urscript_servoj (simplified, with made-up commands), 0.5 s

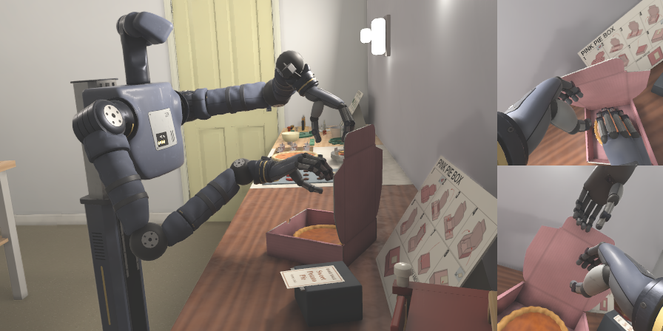R joints 25 12 -45 111 -44 -59 63, 612 -43 989, 82 4 -58, 58 -9 81, 37, tips 15 22 124, 21 74 126, 4 74 125, -12 74 122, -27 76 109. L joints 94 12 -75 80 57 -88 71, 632 -23 1105, 3 -12 -99, -100 -7 -2, 49, tips 15 -14 124, 21 -79 126, 4 -78 125, -13 -78 121, -27 -82 109. Torso joints 675. Base. Camera 873 -1203 1298, -36 91 -21, 93 36 -7
right: servoj([0.4344, 0.2117, -0.7784, 1.9334, -0.7728, -1.0289, 1.1045])
right: rq_move(157)
right: set_thumb([0.015, 0.022, 0.124])
right: set_index([0.021, 0.074, 0.126])
right: set_middle([0.004, 0.074, 0.125])
right: set_ring([-0.012, 0.074, 0.122])
right: set_little([-0.027, 0.076, 0.109])
left: servoj([1.6465, 0.2174, -1.3041, 1.4039, 1.0023, -1.5311, 1.2348])
left: rq_move(124)
left: set_thumb([0.015, -0.014, 0.124])
left: set_index([0.021, -0.079, 0.126])
left: set_middle([0.004, -0.078, 0.125])
left: set_ring([-0.013, -0.078, 0.121])
left: set_little([-0.027, -0.082, 0.109])
set_torso([0.675])
set_base([0.000, 0.000, 0.0000])

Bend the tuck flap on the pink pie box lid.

right: servoj([0.5331, 0.1779, -0.8550, 1.7442, -1.1137, -0.9517, 1.3159])
right: rq_move(172)
right: set_thumb([0.015, 0.023, 0.124])
right: set_index([0.021, 0.070, 0.125])
right: set_middle([0.004, 0.070, 0.124])
right: set_ring([-0.012, 0.072, 0.122])
right: set_little([-0.027, 0.073, 0.109])
left: servoj([1.6736, 0.2142, -1.2454, 1.2819, 0.9497, -1.2263, 0.9756])
left: rq_move(139)
left: set_thumb([0.015, -0.017, 0.124])
left: set_index([0.021, -0.077, 0.125])
left: set_middle([0.004, -0.077, 0.125])
left: set_ring([-0.013, -0.077, 0.121])
left: set_little([-0.028, -0.079, 0.109])
set_base([0.000, 0.000, 0.0004])
